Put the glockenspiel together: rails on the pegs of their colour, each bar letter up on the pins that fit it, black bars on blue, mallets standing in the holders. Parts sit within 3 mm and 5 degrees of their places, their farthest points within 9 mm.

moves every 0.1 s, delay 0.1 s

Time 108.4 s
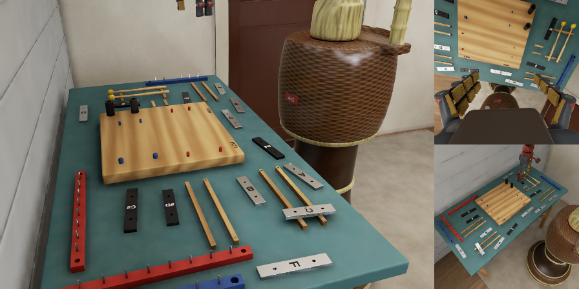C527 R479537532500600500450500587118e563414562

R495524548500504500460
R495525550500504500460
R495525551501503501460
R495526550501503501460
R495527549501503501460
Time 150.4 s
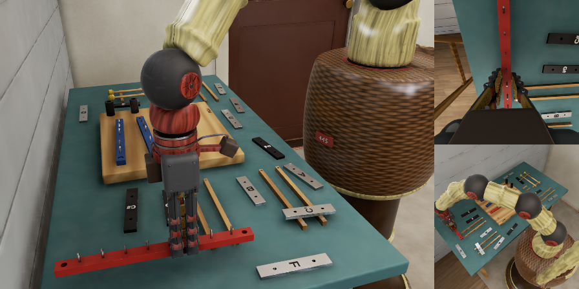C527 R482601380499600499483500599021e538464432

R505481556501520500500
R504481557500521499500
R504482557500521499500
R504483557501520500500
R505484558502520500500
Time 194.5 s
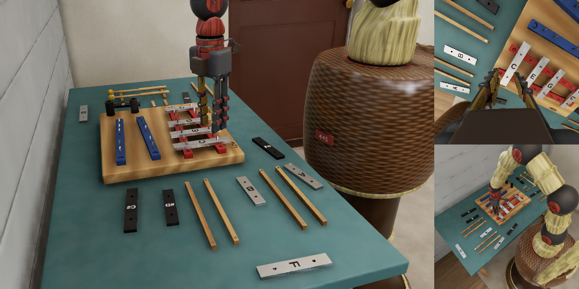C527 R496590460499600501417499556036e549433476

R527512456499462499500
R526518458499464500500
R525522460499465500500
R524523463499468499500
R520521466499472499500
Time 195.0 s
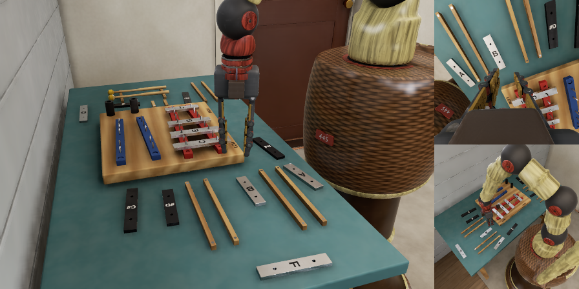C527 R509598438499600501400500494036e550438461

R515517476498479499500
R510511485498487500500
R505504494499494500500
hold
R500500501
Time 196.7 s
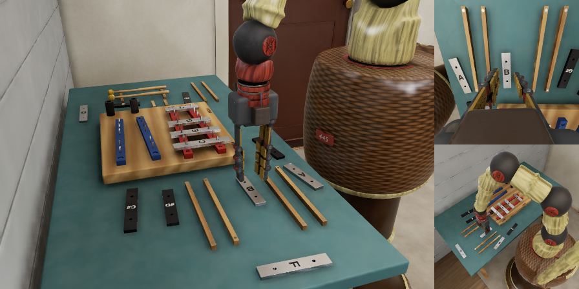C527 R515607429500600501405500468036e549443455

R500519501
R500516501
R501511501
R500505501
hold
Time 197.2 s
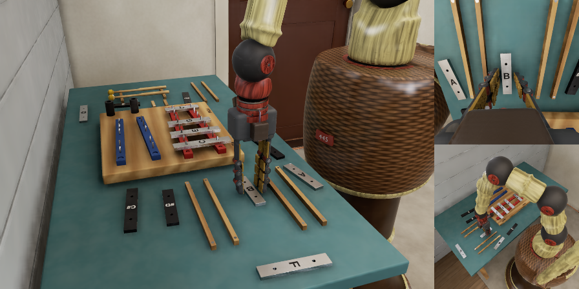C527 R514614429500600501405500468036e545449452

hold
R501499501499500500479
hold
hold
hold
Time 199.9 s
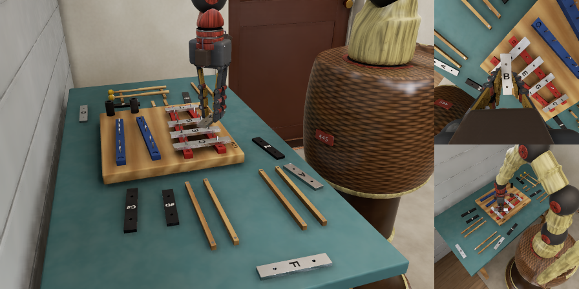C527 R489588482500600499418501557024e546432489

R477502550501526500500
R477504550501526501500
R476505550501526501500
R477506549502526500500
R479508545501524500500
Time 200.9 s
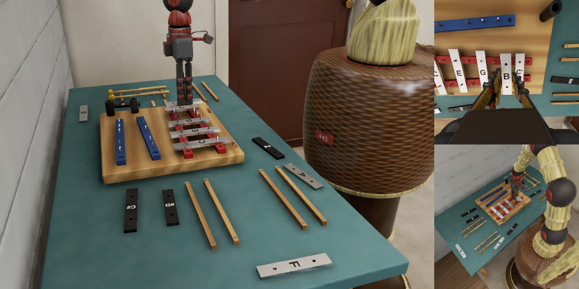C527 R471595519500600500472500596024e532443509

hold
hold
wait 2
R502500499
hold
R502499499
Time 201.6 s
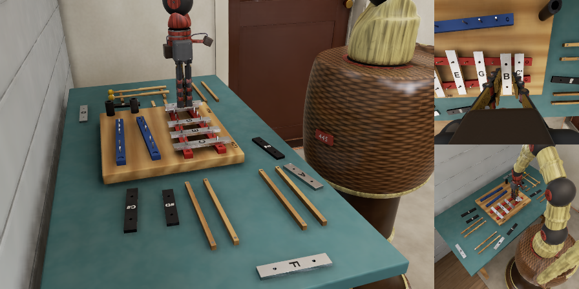C527 R471596519500600500472500596024e532443508

hold
R501499499
hold
R501500500
R502500501
R502502501
R502503500
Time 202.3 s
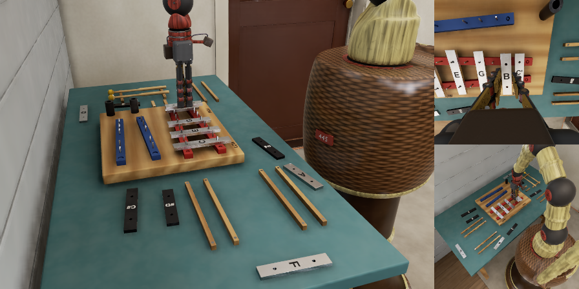C527 R471596519500600500472500596024e532443509

R501504499
R501504500
R501504500
R501504500
R501504500
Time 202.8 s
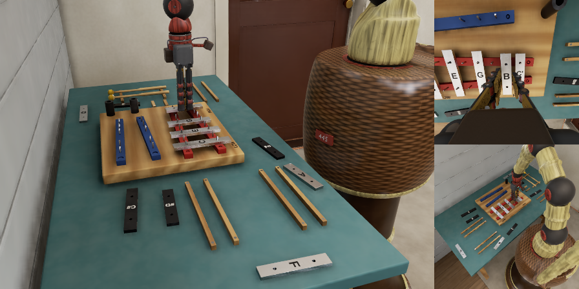C527 R471599519500600500472500596024e530445509

R502504500
R502504500
R501504499500500501510
R501502499500500500505
hold
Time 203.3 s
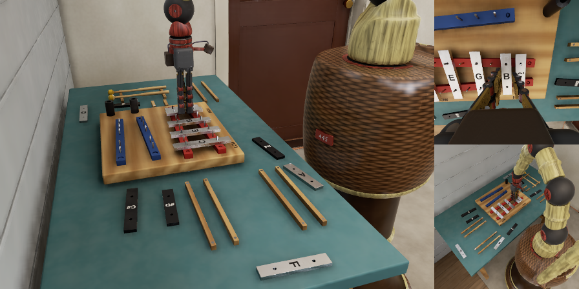C527 R472601519500600500472500596024e529446509

hold
hold
hold
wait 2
R501493500500500501507
R500485501
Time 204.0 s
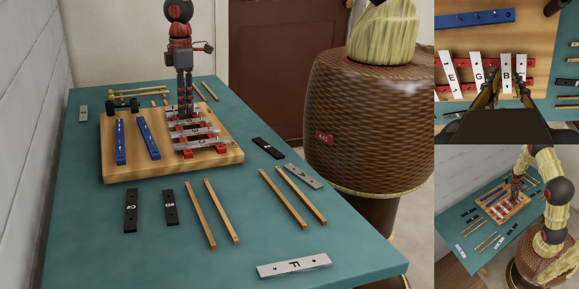C527 R472601519500600500472500596029e530446509

R495478506500501500500
R488476512
R476481522500501500500
R467488530500501500500
R462494536500502500500
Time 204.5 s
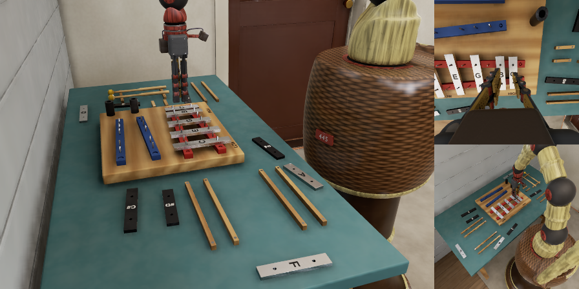C527 R464591525499600500474500596029e530444513

R460496537500502500500
R460500538500502500500
R460503537501502501500
R460508537501502501500
R460511536501502501500
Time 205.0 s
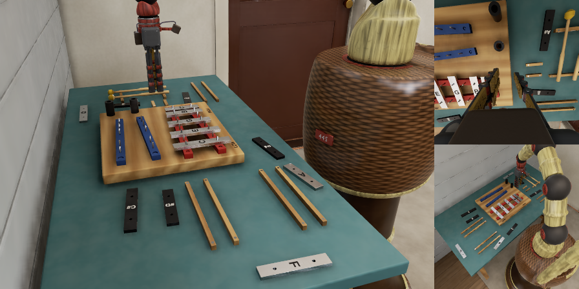C527 R443591545500600500477500597036e518458523

R461515537
R462516536500502501500
R465517533
R469518528501501501500
R479517519501501501500
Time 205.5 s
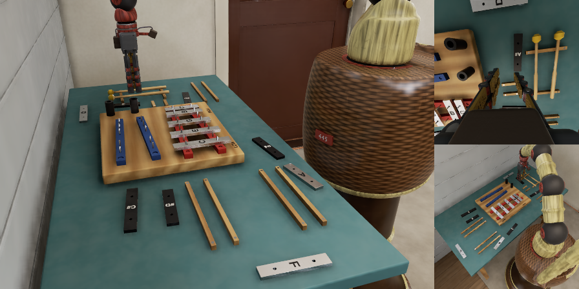C527 R423600563501600499480501598036e507481533

R489514510
R497507504
hold
hold
R501499499
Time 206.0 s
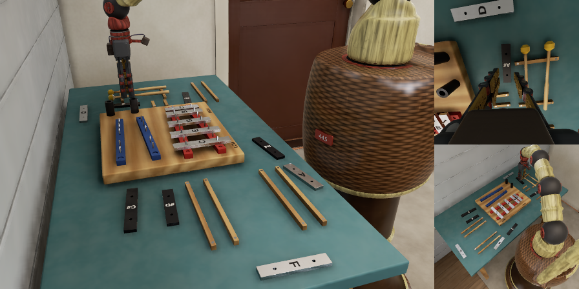C527 R419605568500600500481500598036e505488534

R500500499
R499504499
R498510500
R498516500
R499519500
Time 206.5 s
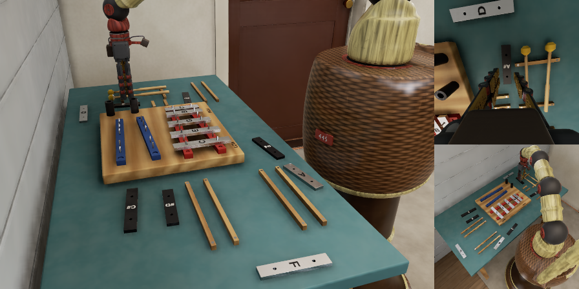C527 R417608568501600500481500598036e504492535

R501516499
R501510500
R501504500
hold
hold
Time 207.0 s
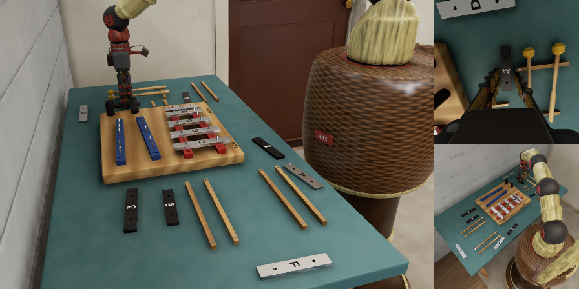C527 R417614568500600500481500598036e503496535

R501498499500500501479
hold
R502499500
hold
hold
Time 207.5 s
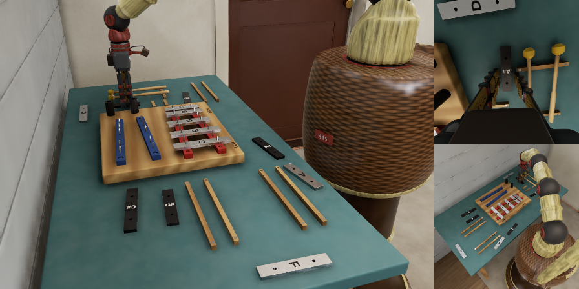C527 R417614567500600500481500598036e503495535

hold
hold
hold
hold
hold
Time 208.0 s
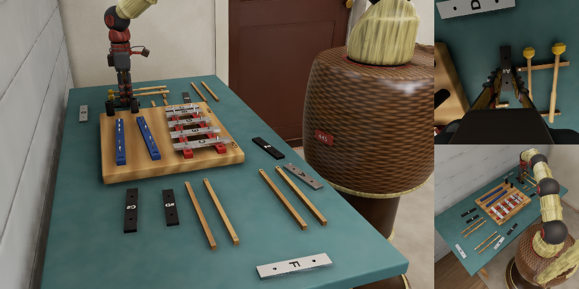C527 R417614568500600500481500598024e503495535

R501492499
R501485499500501500500
R501474495500506500500
R503468490500513500500
R504465482500524500500
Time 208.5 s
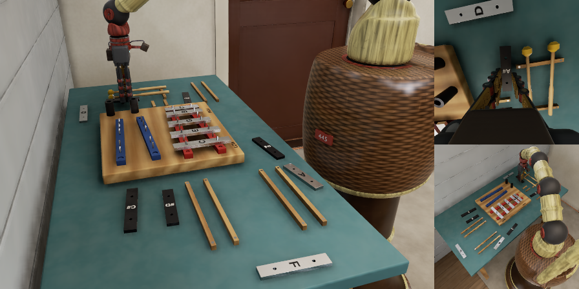C527 R417606565499600500490500599024e505488533

R506469475500533499500
R507472471500538499500
R507473469500540499500
R508474469500541499500
R507476469499542500500
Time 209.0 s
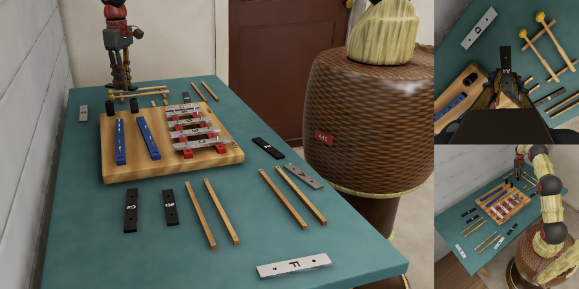C527 R420591551500600501553500585024e508472525

R507483469499542500500
R507490469499541500500
R507495469500541499500
R507497469500542500500
R508499469500542500500
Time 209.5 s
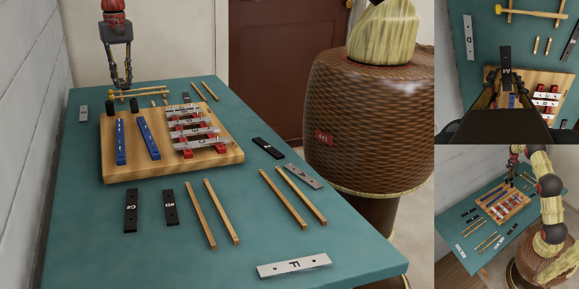C527 R423587535500600500597500526024e511464516

R508499469499541500500
R507499470499541500500
R507500469500541500500
R507501469500541500500
R507502469500541500500
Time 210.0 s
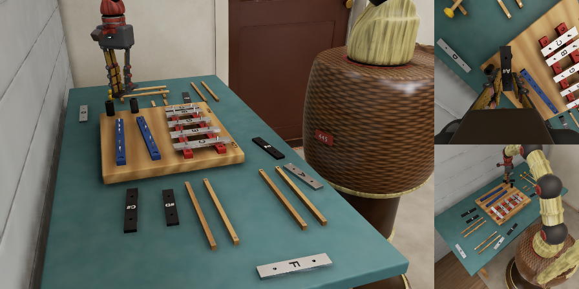C527 R426587519500600500589500454024e513460508

R507504470500542500500
R507508470500541500500
R507512472500538500500
R506513476500532500500
R504513483500522500500
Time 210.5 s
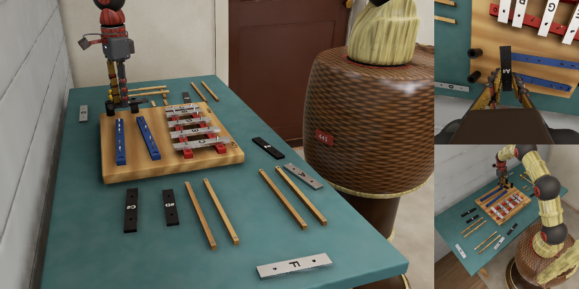C527 R429592505500600500540501408024e513460500

R503513490499513500500
R502508496
R502502499500502501500
hold
hold
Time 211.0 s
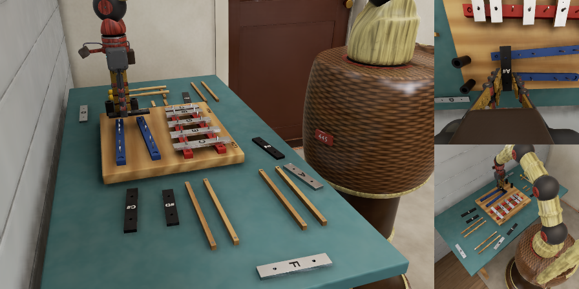C527 R430596502499600500528500404024e512462499

hold
R501500500500500499500
R501500500500501499500
R501502500
R501502500
R501503500
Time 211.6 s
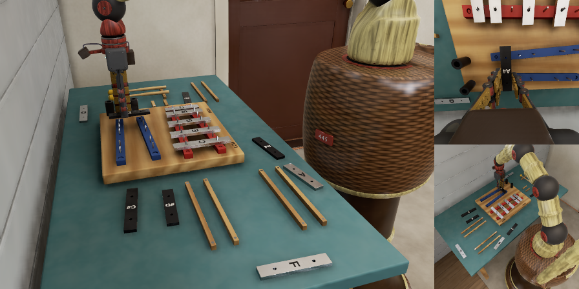C527 R430597502500600500527500404024e511463499

R501504500
R501504500
R502504500
R502504500
R502504500
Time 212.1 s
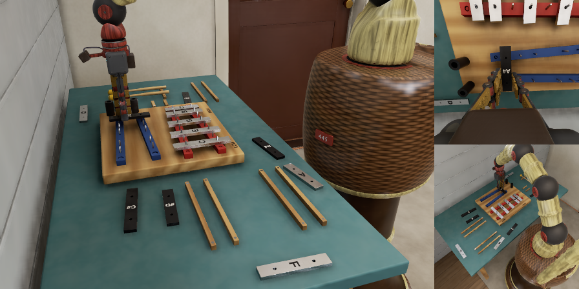C527 R430600502500600500527500404024e510464499

R501504499
R501503499
R501504500
R501503500501500501510
R501502500501500500507
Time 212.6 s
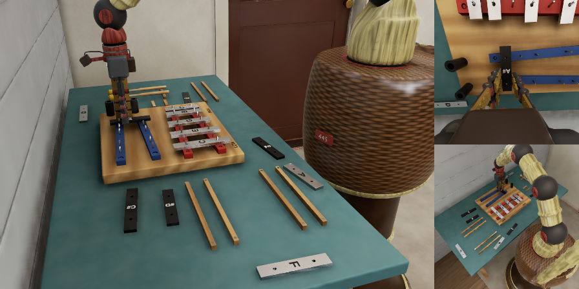C527 R430603502500600501527501404024e510466499

R501500499500500500500
hold
hold
hold
hold
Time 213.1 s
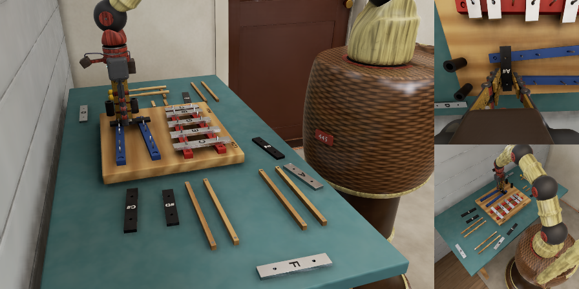C527 R430603502500600501527501404031e509466499

hold
R502492500500500500505
R503485500
R505476501500497501500
R512473503500492500500
R526477508500482500500
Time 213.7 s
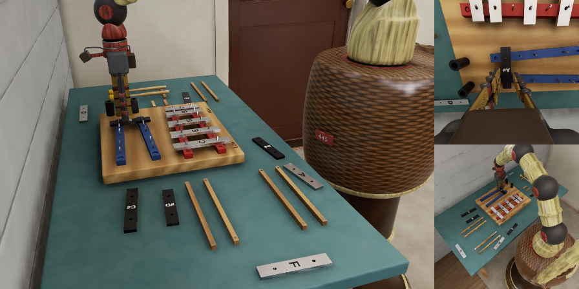C527 R432595503499600501532501405034e513460500

R539486512500472500500
R549492516500465500500
R552494517500462499500
R554497517500461499500
R554499517500461499500
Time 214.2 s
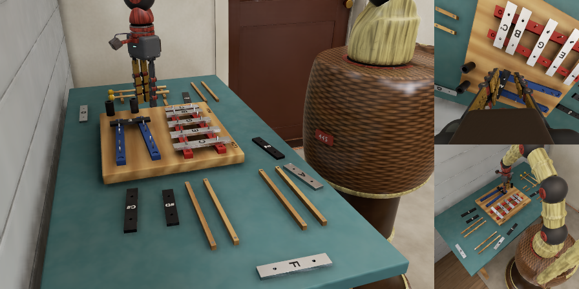C527 R452590510499600500576501435036e527445504

R555500517500460499500
R554502517500461499500
R551504516500463499500
R546506515500467499500
R534506511500475499500
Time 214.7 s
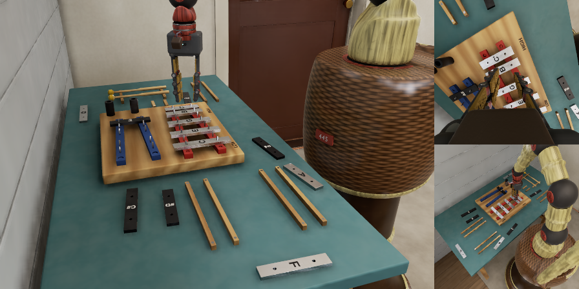C527 R482592519499600500600501503036e539437509

R521505506501484499500
R509503502
R504501500500498500500
hold
R501499501500500500500
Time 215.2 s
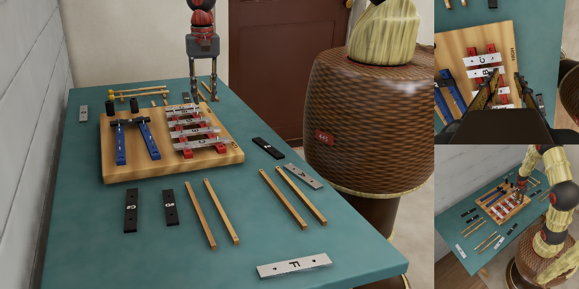C527 R487594521500600500598500517036e541437510

hold
hold
hold
B499496500
B497488500
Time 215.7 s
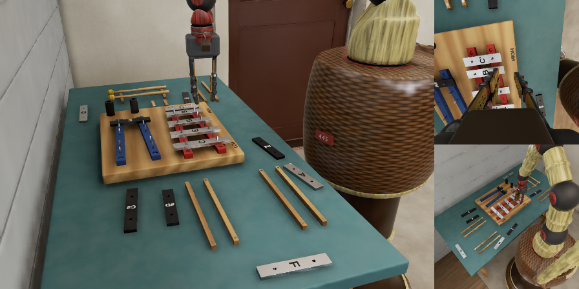C527 R487594521500600500598500517036e541437510

B494478500
B492470500
B490463499
B489457499
B487452499
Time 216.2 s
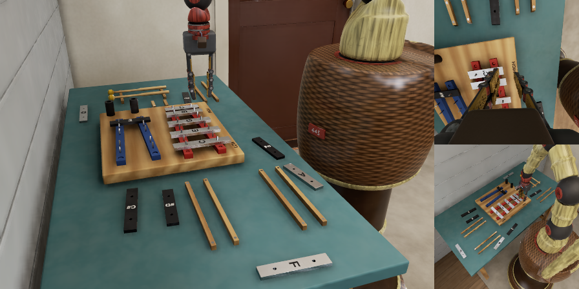C527 R482594537500600500599500517036e536437526

B487449500
B486448500
B486448499
B486450499
B488454499
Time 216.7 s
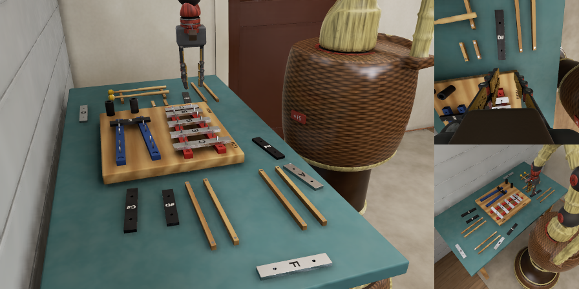C527 R475594562500600500599500517036e528437553

B489459500
B491465499
B493472500
B495481500
B497490500
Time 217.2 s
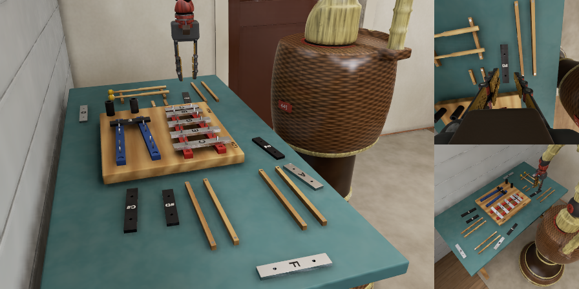C527 R469594581500600500599500517036e524437569

hold
hold
hold
hold
R501505499
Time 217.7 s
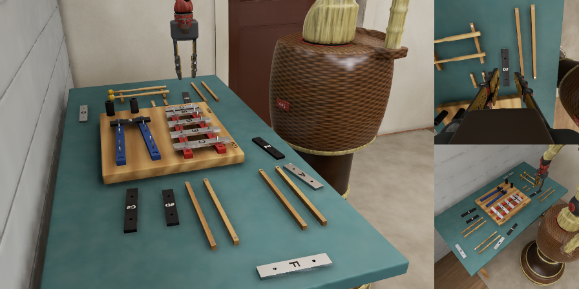C527 R469594582500600500599500517036e523437570

R501513498
R500527496
R499536496
R500536496
R501529498
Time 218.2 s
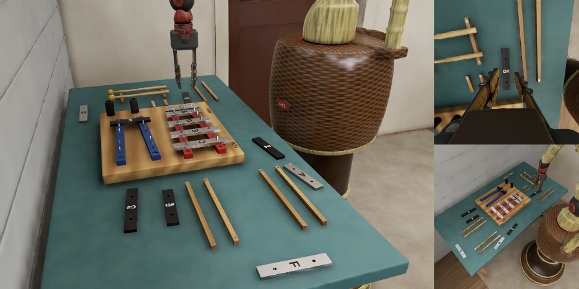C527 R469606580501600500599499517036e515446571

R501520499
R502513500
R501505500
hold
hold
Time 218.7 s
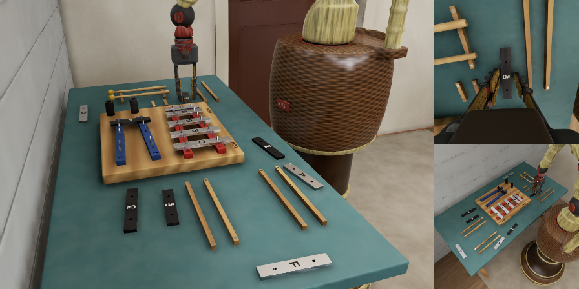C527 R469614580500600500599500517036e512451571

R501499500500500501479
hold
hold
hold
hold
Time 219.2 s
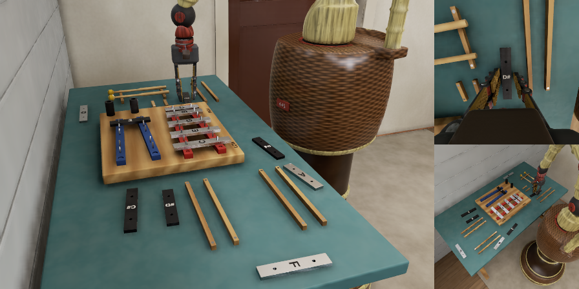C527 R469614580499600500599501517027e512451572

hold
hold
hold
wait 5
R500499500
hold
